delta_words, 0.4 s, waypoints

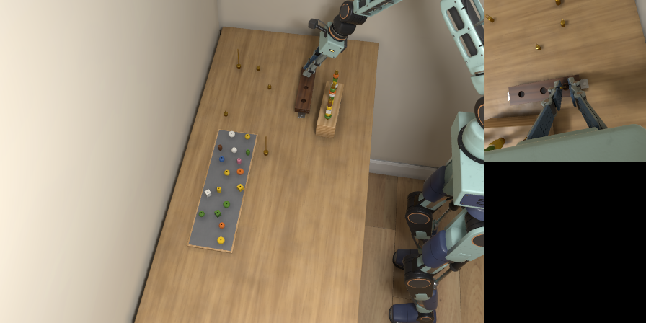R 180 1415 1343, -42 90 5, 11 0 99, 18. Base. Camera 1468, -3 83 56, 100 3 0

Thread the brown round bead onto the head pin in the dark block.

R right 0 open 7
